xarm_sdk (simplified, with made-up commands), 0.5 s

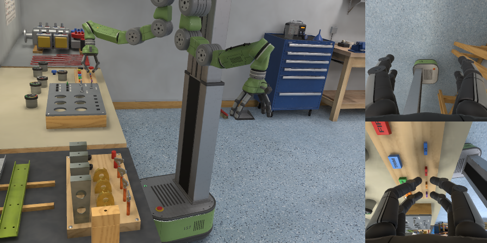R 424 -425 79, 5 34 -94, -99 13 0, 15, tips 18 -16 147, 18 16 146, -18 16 147, -18 -16 147. L 3 632 169, 0 0 -100, 100 -3 0, 126, tips 18 74 147, 18 -74 147, -18 -74 147, -18 74 147. Base. Camera 844 1714 647, -42 -83 -37, -91 41 9
right.set_servo_cartesian([423.9, -424.9, 79.1, -179.8, 20.1, -97.4])
right.set_gripper_position(103)
right.move_thumb(18.2, -15.6, 146.5)
right.move_index(18.4, 15.7, 146.4)
right.move_middle(-18.4, 15.8, 146.7)
right.move_ring(-18.4, -15.7, 146.7)
left.set_servo_cartesian([3.5, 632.3, 169.0, 179.9, -0.1, 88.5])
left.set_gripper_position(850)
left.move_thumb(18.4, 74.0, 146.6)
left.move_index(18.4, -74.1, 146.5)
left.move_middle(-18.4, -74.1, 146.5)
left.move_ring(-18.4, 74.1, 146.5)
base.move(0.0, 0.0, 0.0)

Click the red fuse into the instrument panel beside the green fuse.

right.set_servo_cartesian([424.3, -424.7, 59.3, -179.8, 20.2, -97.4])
right.set_gripper_position(104)
right.move_thumb(18.2, -15.7, 146.5)
right.move_index(18.4, 15.2, 146.5)
right.move_middle(-18.4, 15.4, 146.8)
right.move_ring(-18.4, -15.3, 146.8)
left.set_servo_cartesian([3.4, 632.3, 169.0, 179.9, -0.1, 88.5])
